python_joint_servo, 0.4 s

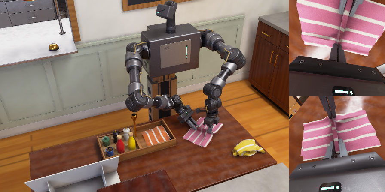R joints 72 20 -123 120 1 -67 -81, 463 -7 17, 64 42 -64, 55 -83 0, 15. L joints 97 -1 -126 80 -56 13 27, 548 47 39, 0 0 -100, -56 83 0, 3. Torso joints 766. Base. Camera 1726 -731 1272, -78 25 -57, 33 94 -4
right.servo_j([1.264, 0.346, -2.142, 2.088, 0.023, -1.173, -1.405])
right.gripper.move(0.015)
left.servo_j([1.701, -0.019, -2.191, 1.394, -0.974, 0.233, 0.463])
left.gripper.move(0.003)
torso.move(0.766)
base.move(0.000, 0.000, 0.000)

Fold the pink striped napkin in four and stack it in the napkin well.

right.servo_j([1.263, 0.343, -2.162, 2.085, 0.062, -1.173, -1.428])
right.gripper.move(0.009)
left.servo_j([1.700, -0.019, -2.192, 1.392, -0.974, 0.234, 0.462])
